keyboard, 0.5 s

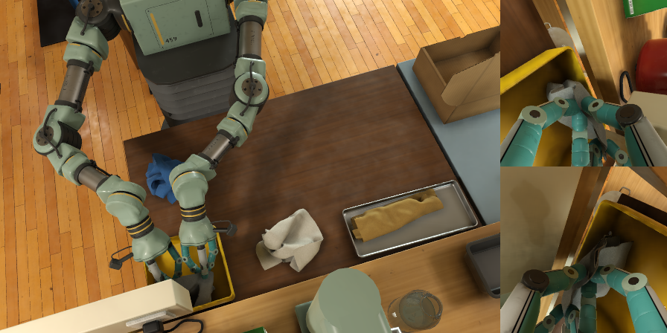R -275 1039 167, 33 65 -68, -3 73 68, 4, tips 0 -5 145, 5 11 146, -6 11 146. L -193 1040 190, 7 65 -76, 33 -73 -59, 2, tips 0 6 146, 5 -10 146, -7 -9 146. Base. Camera 1953, -7 91 42, 100 7 0

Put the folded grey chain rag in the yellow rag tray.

R> a5 f10 w15 i3 q1 j1 x4 L> a4 f9 w14 i3 e1 x2
